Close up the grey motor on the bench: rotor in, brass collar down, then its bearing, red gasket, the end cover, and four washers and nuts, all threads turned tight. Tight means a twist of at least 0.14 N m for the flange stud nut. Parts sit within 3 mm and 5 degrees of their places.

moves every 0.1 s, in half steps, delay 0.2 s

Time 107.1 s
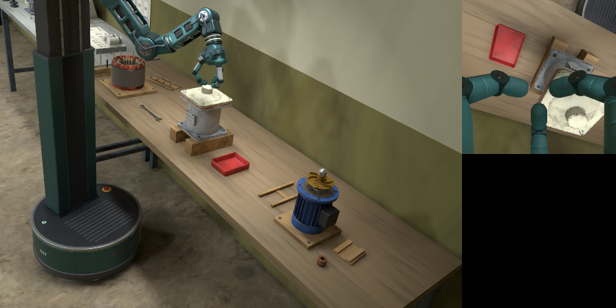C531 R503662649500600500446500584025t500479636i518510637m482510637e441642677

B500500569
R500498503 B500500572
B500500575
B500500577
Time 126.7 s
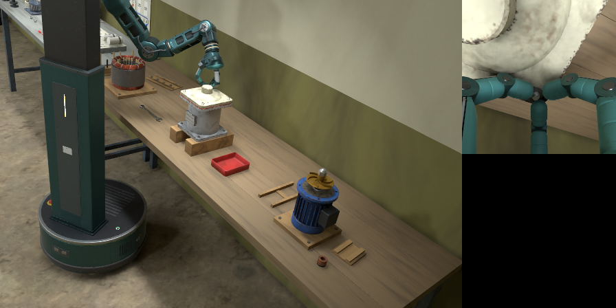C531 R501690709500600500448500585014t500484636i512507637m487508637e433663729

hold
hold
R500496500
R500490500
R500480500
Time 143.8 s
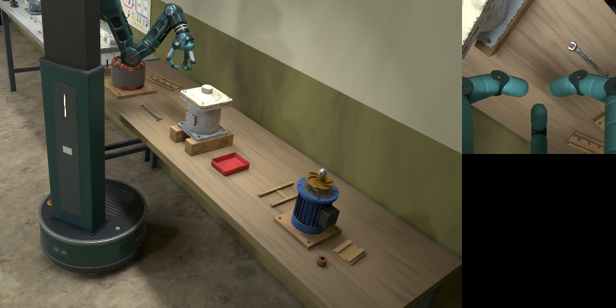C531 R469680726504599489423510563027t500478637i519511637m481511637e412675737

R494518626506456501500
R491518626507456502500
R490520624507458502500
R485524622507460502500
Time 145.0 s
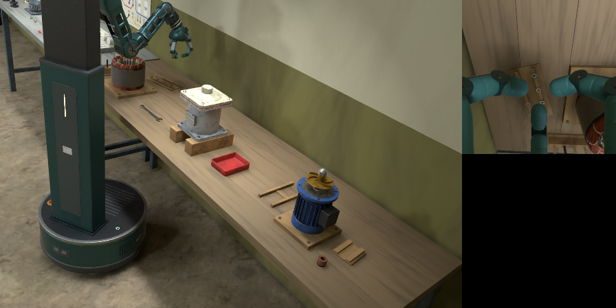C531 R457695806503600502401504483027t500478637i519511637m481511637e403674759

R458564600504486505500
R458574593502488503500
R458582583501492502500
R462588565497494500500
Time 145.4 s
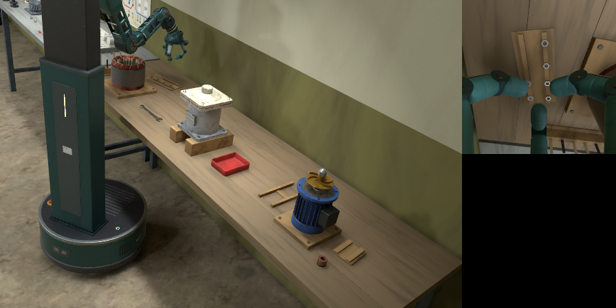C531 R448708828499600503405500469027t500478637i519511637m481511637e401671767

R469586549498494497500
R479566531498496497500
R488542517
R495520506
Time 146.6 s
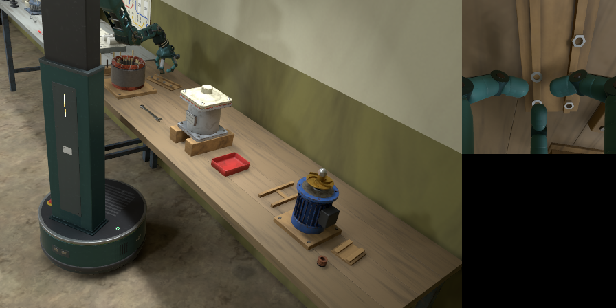C531 R438734845500600500407500463027t500478637i519511637m481511637e398666778

R501522502
R500512500
hold
hold
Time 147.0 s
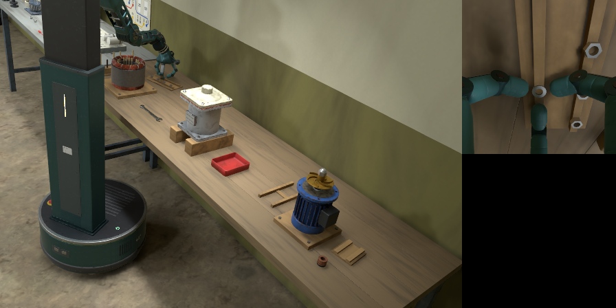C531 R439742846501600500407501462027t500478637i519511637m481511637e399664780

Rt500504499i497498499m502499500
Rt500506499i495497499m504498500
Rt500505500
Rt500504500i496497500m504498500
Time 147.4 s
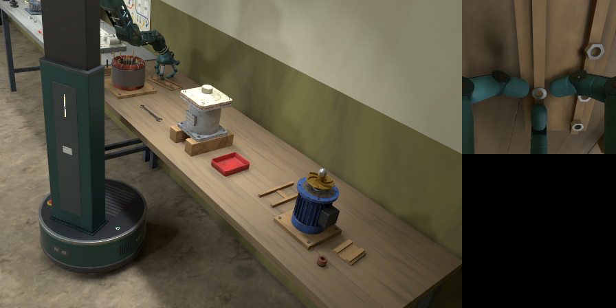C531 R438742846501600500407501462024t500480636i518510637m482510636e399664780

Rt500503500i496498500m504498500
Rt500504500i496498500m504498500
Rt500504500i496498500m504498500
Rt500504500i496498500m504498500
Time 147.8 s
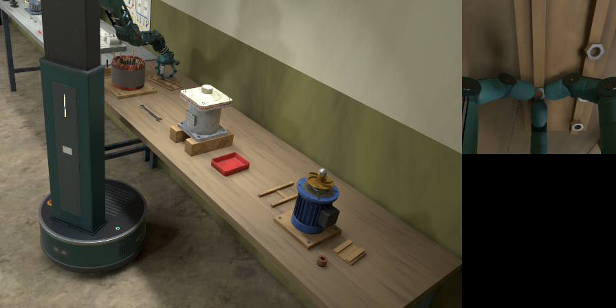C531 R438742846501600500407501462013t500486636i512507636m487508636e399664780

Rt500500499i498499499m502499499
Rt500502497i495497496m504497496
Rt500503496i494497495m505497495
hold
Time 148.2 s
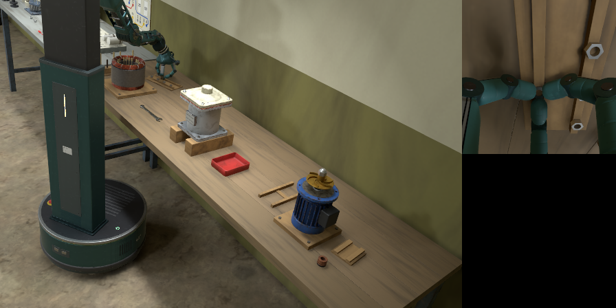C531 R438742846501600500407501462010t500487637i511507637m488507637e399664780

hold
R500494500t500503498
R500486500
R500476500
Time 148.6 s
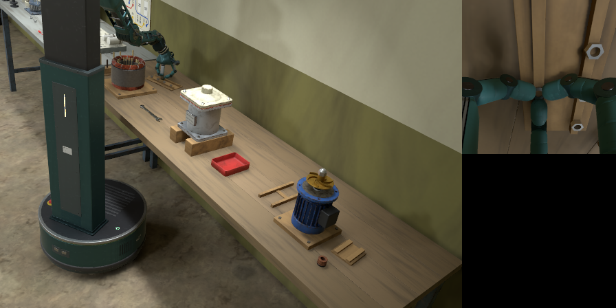C531 R438742846501600500407501462010t500487636i511506637m488507636e399664780

R500468500
R500466500
R500472500
R500484500
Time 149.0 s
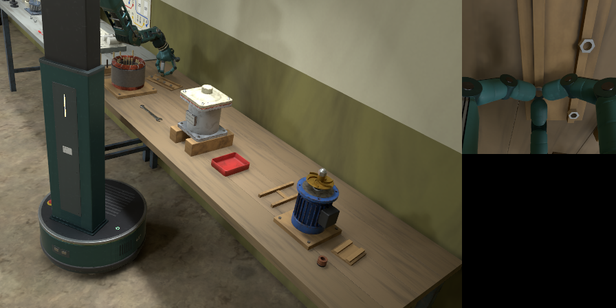C531 R438737846501600500407501462010t500487636i511506637m488507636e399665779

hold
hold
hold
R509492495500504500500
R520482490498506501500
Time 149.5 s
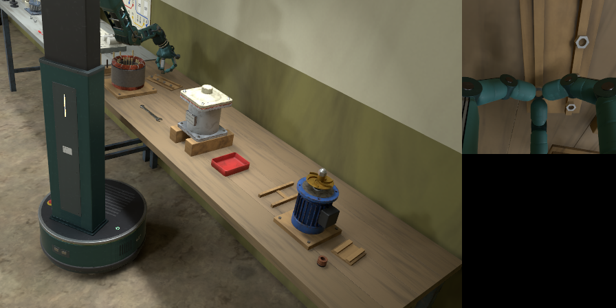C531 R438734846501600500407501462010t500487636i511506637m488507636e398666778

R539466478498510501500
R554450469500516500500
R563444454497520500500
R566444444496522501500
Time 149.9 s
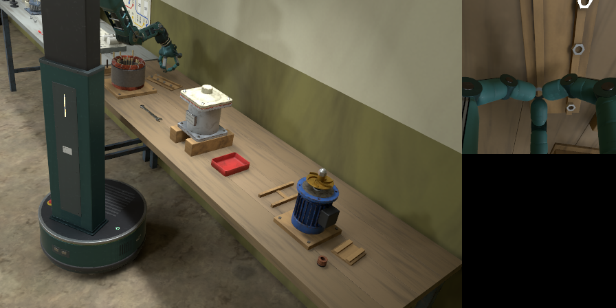C531 R443730843500600500406500467010t500487636i511506637m488507636e400666777

R564444436496522501500
R560448431496522501500
R557452426494524502500
R556456422494524502500
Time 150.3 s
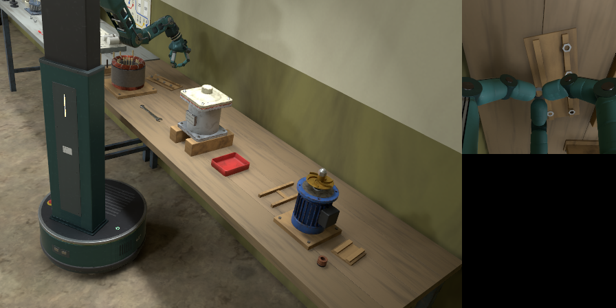C531 R457717832500600498402499482010t500487636i511506637m488507636e406666773

R553458419494524502500
R549460417494526502500
R547460413494526502500
R546462412494526502500
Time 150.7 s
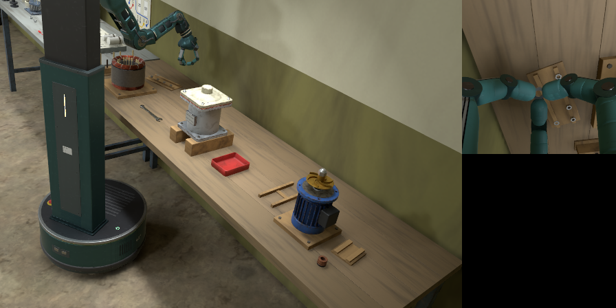C531 R469707815497600495400497500010t500487636i511506637m488507636e412666769

R545464410494528499500
R543464409494528499500
R540464408496528501500
R539464410496528501500t500503499i494496495
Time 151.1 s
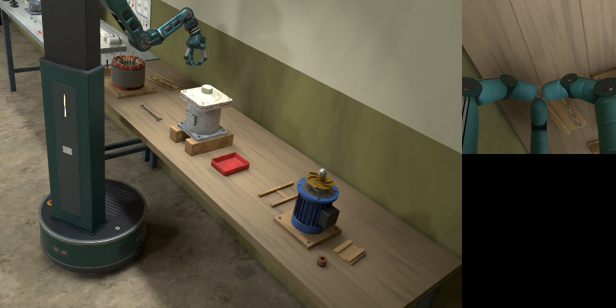C531 R479699795495600492402497520010t500487636i511506637m488507636e418666764

R538464408496528498500
R536464409496528498500
R534464406497530500500
R534462406498530497500
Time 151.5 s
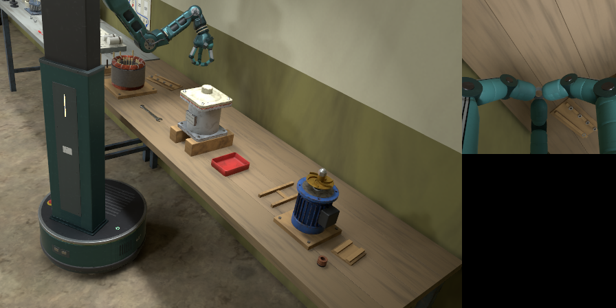C531 R488691775494599491409498541010t500487637i511506637m488507636e425664758

R532460407498528497500
R528460405498528497500
R526458406499528496500
R524458406498528494500
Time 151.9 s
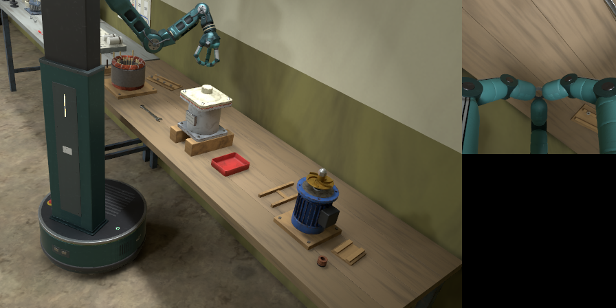C531 R495683755493599491420500560010t500487637i511506637m488507636e432661751

R521458406498526494500
R520458404498526494500
R517458404500526493500
R514458403498526491500
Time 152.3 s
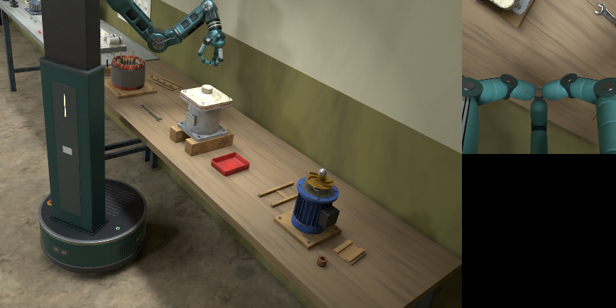C531 R500674734495600492434503575010t500487637i511506637m488507636e440657743

R511458403498526491500
R507458404498526491500
R504458404498526491500
R500460402498526491500
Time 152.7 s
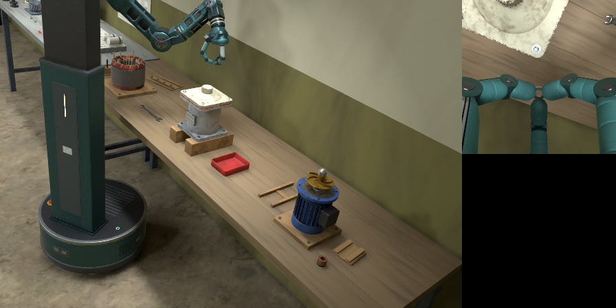C531 R504665713499600492451506587010t500487637i511506637m488507636e445652733

R499464400498526491500
R495470398500526493500
R490478399500526493500
R486490400500526493500t500503498i494496494m504497497
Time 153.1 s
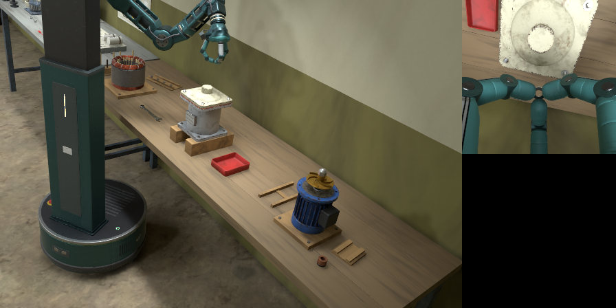C531 R504656691504600491469509595010t500487637i511506637m488507636e449646721

R484514404502528496500
R481540413504528499500
R481570439506524501500
R482590466508520504500t500504497i496497498m505496497
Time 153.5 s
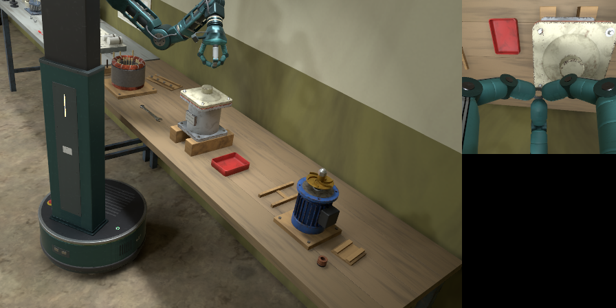C531 R502654672507599491487510599010t500487637i511506636m488507636e449642709

R481594489509514505500
R482584503508510507500
R486562508506506505500
R491538505504504502500i496497497m505496496
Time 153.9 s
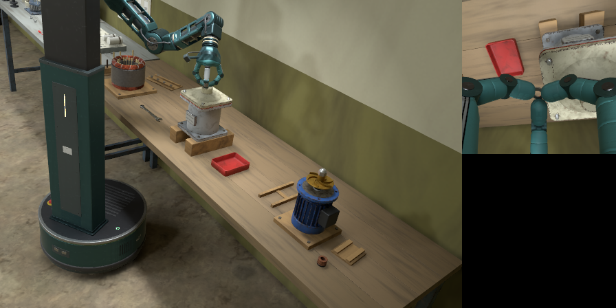C531 R498672661503600497505503600010t500486637i510506635m488507637e444646704

R496516501501502502500i496497497m505496496
Ri496497497m505496496
Ri496497497m504496496
Rt500504496i497497497m504496496
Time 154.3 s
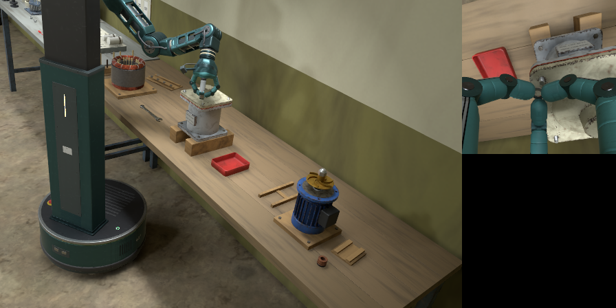C531 R496682662500600500508500600010t500486637i510506635m488507637e441649705

R501500502i497497498m504495496
R500508503i497497498m504495496
R499514506i497497498m504495497
R500520507i497497498m504495497
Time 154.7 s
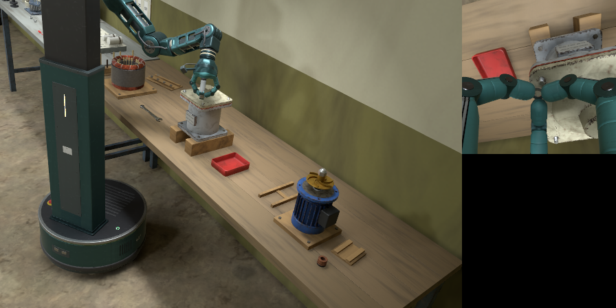C531 R496682662500600500508500600010t500486637i510506635m488507636e442649705

R503522508i497497498m504495496
R502518506i497497498m504495496
R500514503i497497498m504495496
R498510501i497497498m504495496
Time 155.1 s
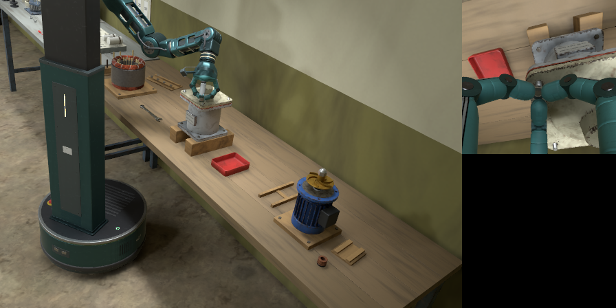C531 R496686663500600500508500600010t500486636i510506636m488507637e441651706

R500508500t500504498i499498499m503496497
R500504500m503496497
Ri499498499m503496498
Ri499498499m503496498
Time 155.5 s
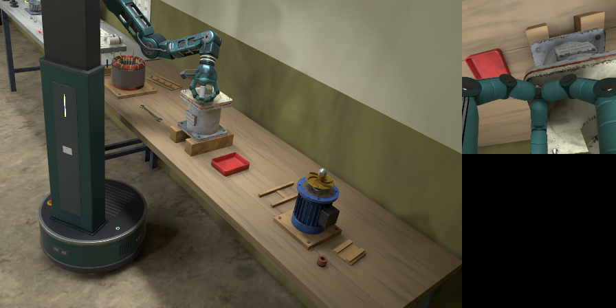C531 R496688663500600500508500600010t500486636i511506636m488507636e440651706

Ri499498499m503496498
Ri499498499m503496498
Ri499498499m503496497
Ri499498499m503496497
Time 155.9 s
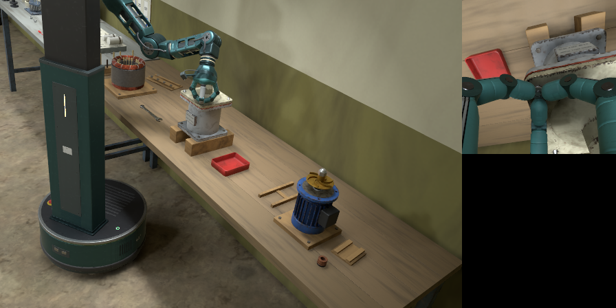C531 R496688663500600500508500600010t500486637i511506636m488507637e440652706

R498504501i499498499m503496497
R498506501i499498499m503496497
R498506501i499498499m503496497
R500504503t500504497i498498499m503496497
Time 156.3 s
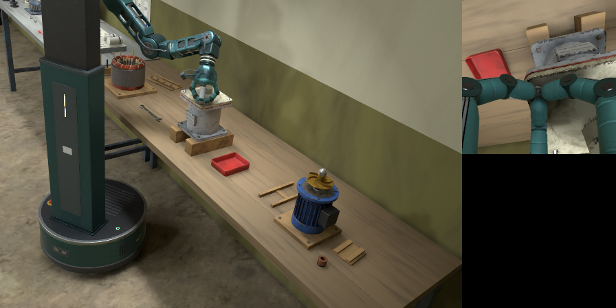C531 R496689663500600500508500600010t500486637i511506636m488507637e440652706

Ri498498498m504495496
R498502501i497497498m504495496
Ri497497498m504495496
Ri497497498m504495496
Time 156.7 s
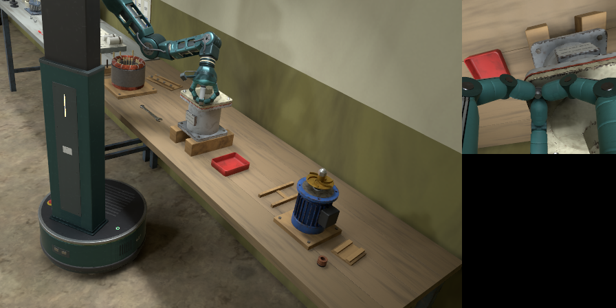C531 R496690663500600500508500600010t500486636i511506636m488507636e440652706

Rt500502498i499499499m502497498
Rt500501500i500500499m501500500
Rt500499500i501501500m499501500
Rt500498500i502501500m498501500
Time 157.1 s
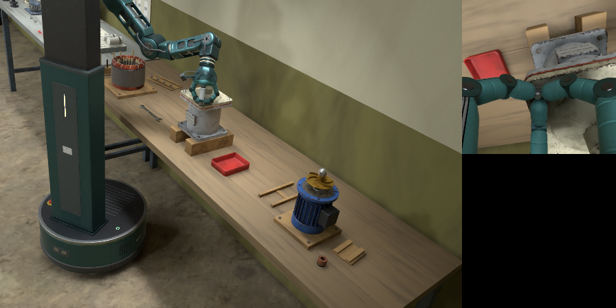C531 R496690663500600500508500600010t500486636i511506636m488507636e440652706

Rt500497500i503502501m497501500
R500498500499500498500t500495500i505503500m495503500
Rt500494500i506504500m495503500
hold
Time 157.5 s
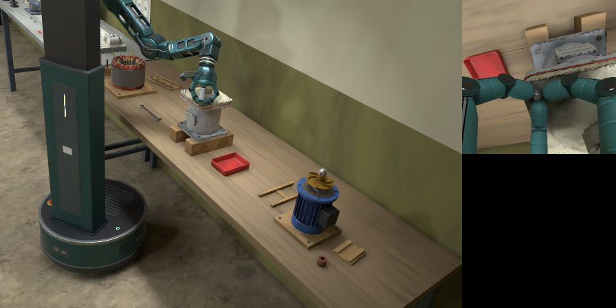C531 R496690663500600500508500600013t500485636i512507636m487508636e440652707

hold
hold
R500496500
R500490500
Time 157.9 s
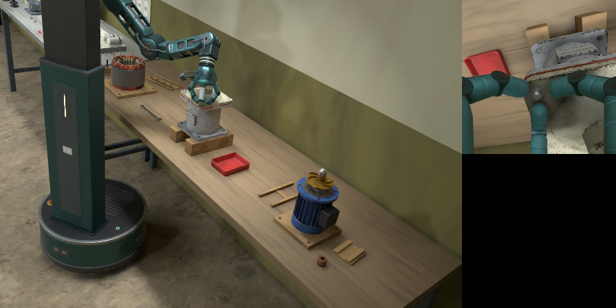C531 R496690663500600500508500600026t500479636i518510636m482511637e439652707

R500480500
R500470500
R500468500
R500476500
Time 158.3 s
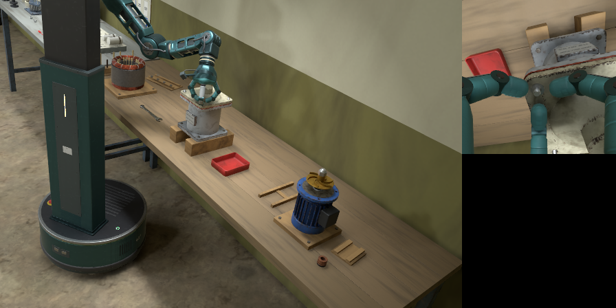C531 R496688663500600500508500600026t500479636i518511636m481511637e440652706

R500486500
hold
R500498500
hold
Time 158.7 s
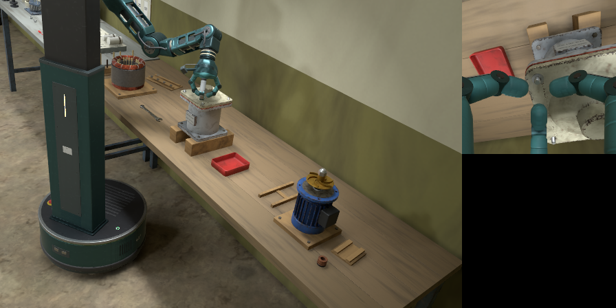C531 R496682663500600500508500600026t500479636i518511636m481511637e441650706

hold
R502486499
R506468498498496497500
R512440499494492495500
R515416506494488495500
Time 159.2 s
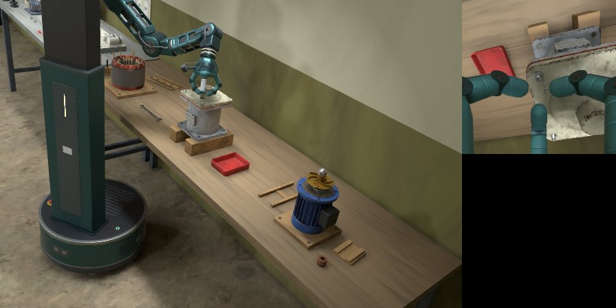C531 R496681663500600500508500600026t500479636i518511636m481511637e442649706

R519404528492480496500
R518410557493470498500
R519438587495464504500
R516472609498460507500
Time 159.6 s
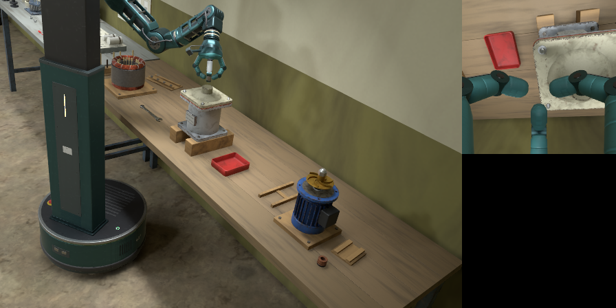C531 R500662667505600494495506600026t500479636i518511636m481511637e446645706

R513500619500460507500
R510518621502464509500
R503528619502466509500
R496534616500466507500
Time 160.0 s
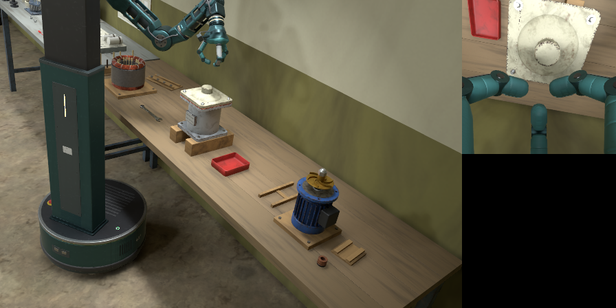C531 R503657690502600494467507594026t500479636i518511636m481511637e449646718

R491538616502468506500
R488540615502470506500
R483542612502472506500
R477544611502472506500
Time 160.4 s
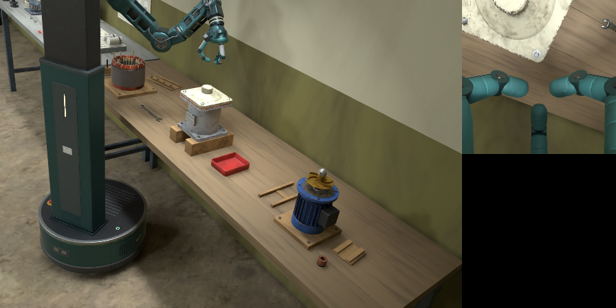C531 R502665716498600494444504583026t500479636i518511636m481511637e445652732

R471544610502472506500
R467544608502472503500
R463544606504474502500
R456544604502474503500
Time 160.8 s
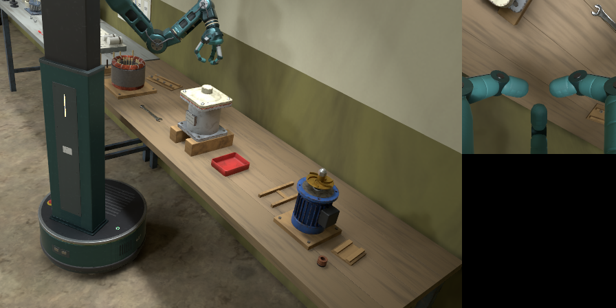C531 R496674740495600494428501569026t500479636i518511636m481511637e438658744

R452544602503474500500
R448546600503474500500
R443546597503476500500
R439546595504476499500
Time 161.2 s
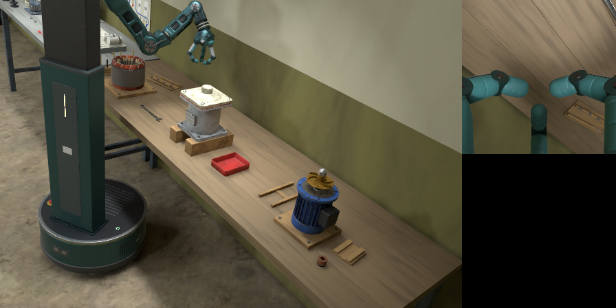C531 R487684763496600495415499553026t500479636i518511636m481511637e427665752

R435548590506476498500
R431550588506474498500
R428554583506474498500
R427556576506476498500
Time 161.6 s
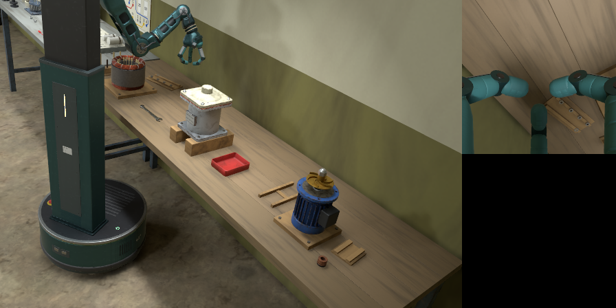C531 R473695783498600496407499537026t500479636i518511636m481511637e415670757

R432558565506478498500
R439556552504480499500
R457544533502486499500
R473528518502492499500
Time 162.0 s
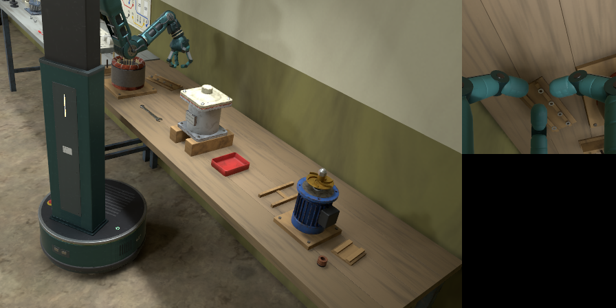C531 R459705798500600499402500521026t500479636i518511636m481511637e402674757

R488514507501496502500
R497504502501498502500
hold
hold
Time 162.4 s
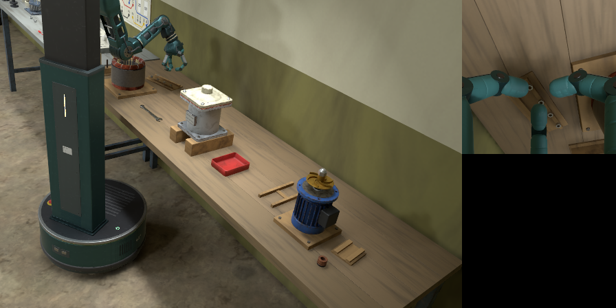C531 R453712803500600500401500514026t500479636i518511636m481511637e398676755

hold
B493500500
B483500500
B479500500
B487500500
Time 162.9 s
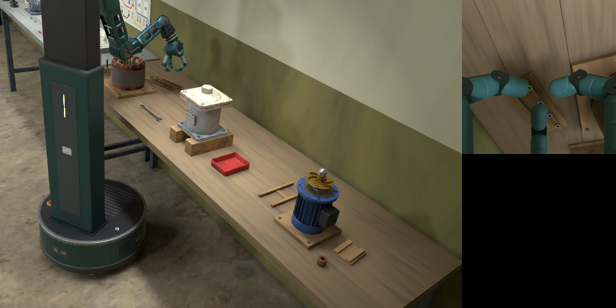C531 R452713802500600500401500513026t500479636i518511636m481511637e398676754

B503500500
B522500500
R507508515 B538500500
B547500500
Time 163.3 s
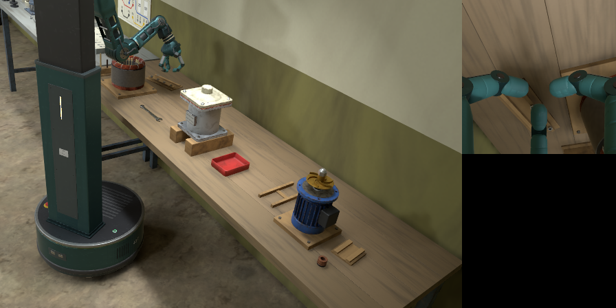C531 R450711796500600501401500513026t500479636i518511636m481511637e396676749

B547500500
B539500500
B523500500
hold
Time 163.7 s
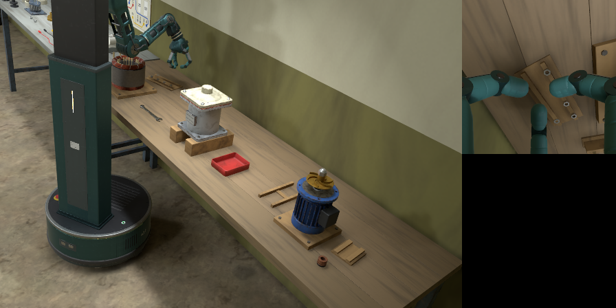C531 R458713817500600500401500513026t500479636i518511636m481511637e402676766

hold
hold
hold
hold
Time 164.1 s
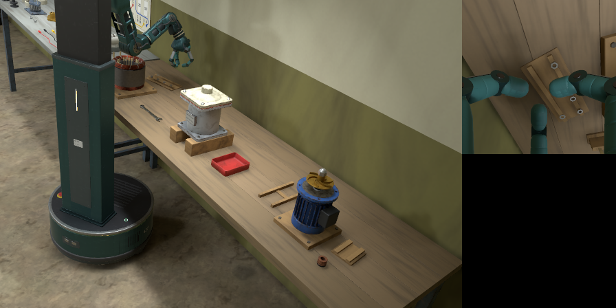C531 R459712819500600500401500513026t500479636i518511636m481511637e405676772

hold
hold
hold
R493498508500496500500
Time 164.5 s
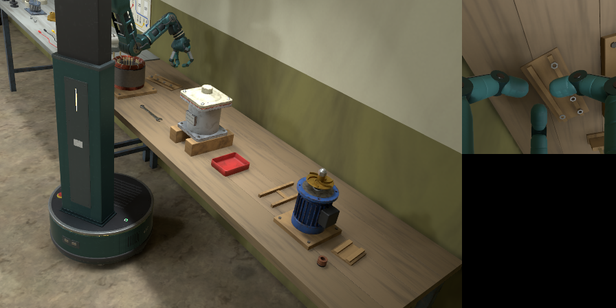C531 R459712820500600500401500513026t500479636i518511636m481511637e405676772

R484502525500492500500
R470508546500484500500
R454516561499478498500
R438528570500472500500
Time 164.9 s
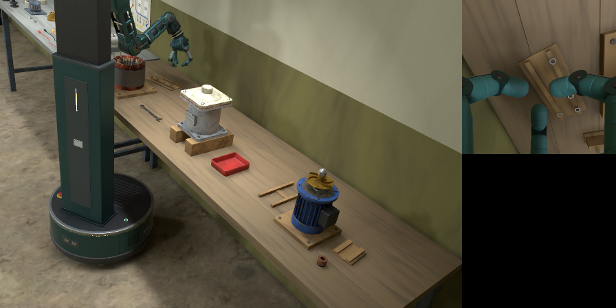C531 R457713823500600500400500509026t500479636i518511636m481511637e404676773

R429536575500468500500
R427542576500464500500
R430546576501464502500
R439550565503468500500
